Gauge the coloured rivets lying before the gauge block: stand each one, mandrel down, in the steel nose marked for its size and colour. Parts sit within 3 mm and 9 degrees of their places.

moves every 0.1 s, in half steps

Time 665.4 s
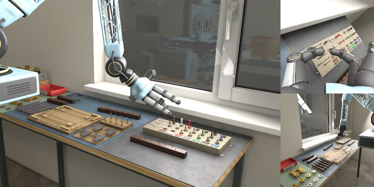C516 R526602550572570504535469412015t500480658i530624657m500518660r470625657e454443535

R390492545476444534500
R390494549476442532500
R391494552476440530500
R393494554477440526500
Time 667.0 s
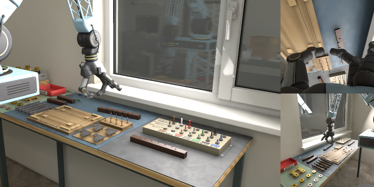C516 R447602593508600503571492570015t500480658i530624657m500518660r470625657e413427551

R425504554475438502500
R427504554476438500500
R431506555474438499500
R437508556474438497500e460530554
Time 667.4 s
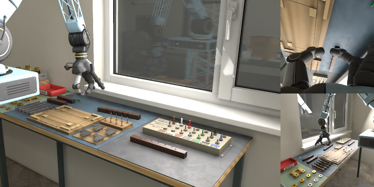C516 R432603603510599489534507594015t500480658i530624657m500518660r470625657e403431561

R441510557472438497500
R452510552474444495500
R465510547477454494500
R481510537483466495500
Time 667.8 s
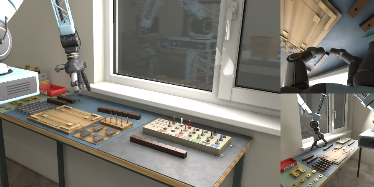C516 R423605613520595477499523597015t500480658i530624657m500518660r470625657e396438572

R493508525487476496500
R500506512492486497500
hold
hold
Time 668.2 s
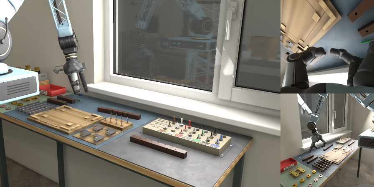C516 R423606616524594475491528596015t500480658i530624657m500518660r470625657e393441576

hold
hold
R493510517
R485522536
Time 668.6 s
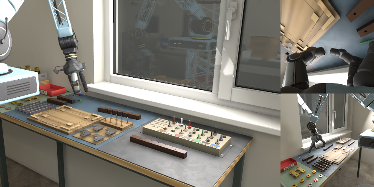C516 R422607618523594475491528596015t500480658i530624657m500518660r470625657e393442577

R481530547
R484530546
R492530533
R498530522
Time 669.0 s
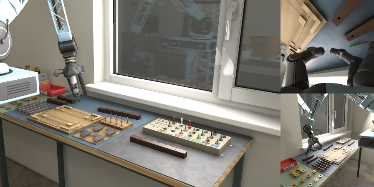C516 R420613626523594474491528596015t500480658i530624657m500518660r470625657e392449583

R502526513
R503520507
R501514504
R501512504
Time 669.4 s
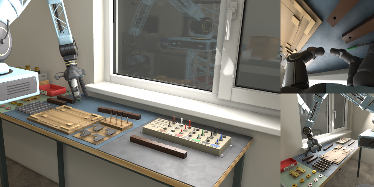C516 R420617627523594475491528596015t500480658i530625657m500518660r470625657e392453586

Ri500499501
hold
hold
R498494500
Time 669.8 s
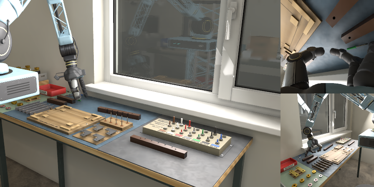C516 R420617628523594476491527596015t500480658i530624657m500518660r470625657e392453586

R501484494i500499501
R516480477
R532482459i500501500
R527494464
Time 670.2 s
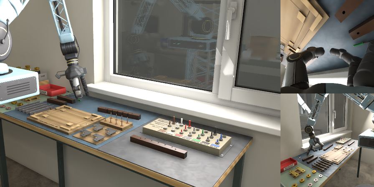C516 R424614622523594475491527596015t500480658i530625657m500518660r470625657e393449583

R511504486
R500508498
R502508498i500502498
R514504480i500502498
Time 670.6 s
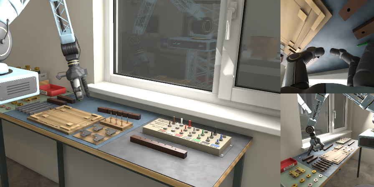C516 R425615621523594475491527596015t500480658i530624658m500518660r470625657e394449583

R527502464i500502498
R535500453i500502498
R533500453
R530502457
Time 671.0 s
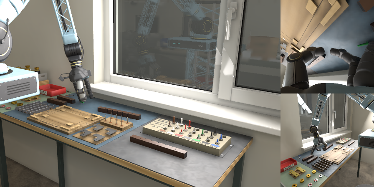C516 R431615613523594475491527596015t500480658i530625657m500518660r470625657e397447580

R530502457
R532500455
R532500455
R532500455
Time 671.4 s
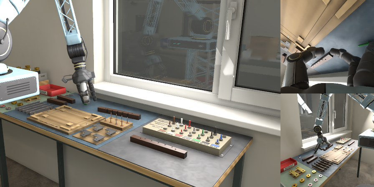C516 R436615605523594476491527596015t500480658i530625656m500518660r470625657e400445578

R532500457
R530500457
R530500459
R519496473i500500499
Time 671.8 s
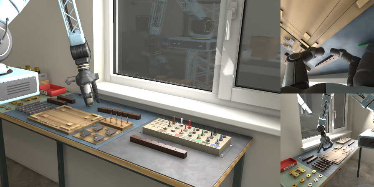C516 R443615595523594475491527596015t500480658i530625656m500518660r470625657e403443575

R508492487i500500499
R499486496i500500499
R498480489i500504496
R497472485i500505496
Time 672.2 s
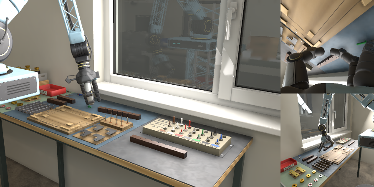C516 R444612593524594475491528596015t500480658i530621660m500518660r470625657e403441573

R497470485
R497478491i500503497
hold
hold
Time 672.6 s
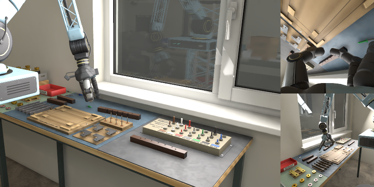C516 R443608592524594475491528596015t500480658i530625657m500518660r470625657e402437570

hold
R500494500497490506500
R498490502494480511500
R499490506491468515500
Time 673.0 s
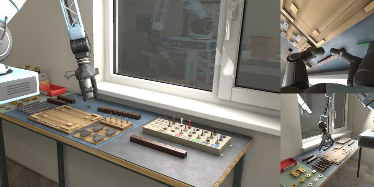C516 R443607592521594474481530594015t500480658i530625657m500518660r470625657e405437568

R496494513491460519500
R494498521490452523500
R495500528491448527500
R494504532491446527500
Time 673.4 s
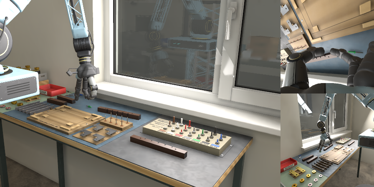C516 R442607597515595474446530579015t500480658i530625657m500518660r470625657e414437565

R496506536493446527500
R494510533493444529500
R496510534495444530500
R496512536497446530500
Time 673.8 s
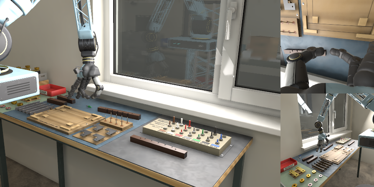C516 R440609604507596474415520550015t500480658i530625657m500518660r470625657e427442563

R494514535499446528500
R494516535501446529500
R494518535503446531500
R496520534505446531500
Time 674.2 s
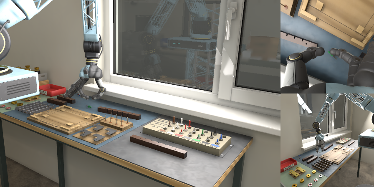C516 R439612611497597475401500514015t500480658i530625657m500518660r470625657e440450561

R496522532507446532500
R497520526507452528500
R498520520508460526500
R498518512507470519500
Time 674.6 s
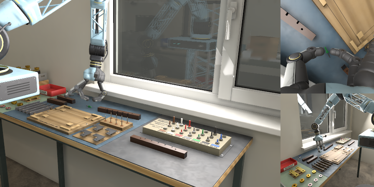C516 R438616616486596476404482481015t500480658i530625657m500518660r470625657e453460558

R499516506505478515500
hold
R500504500502496502500
R500500500
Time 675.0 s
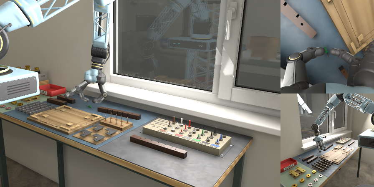C516 R438618616484596477406478473015t500480658i530625657m500518660r470625657e457464557

hold
hold
hold
R497520504500502500500
R497538506
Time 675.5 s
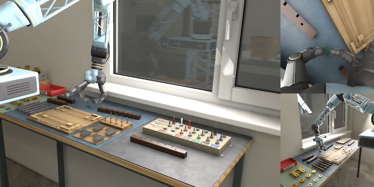C516 R438618617484596477406478474015t500480658i530625657m500518660r470625657e457465557

R497542506
R498526502
R498514500
R500512500
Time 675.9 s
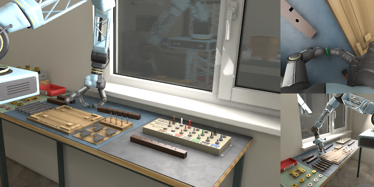C516 R437625617483596477406478474014t500480658i530625657m500518660r470625657e458469560

hold
R498508500
hold
hold
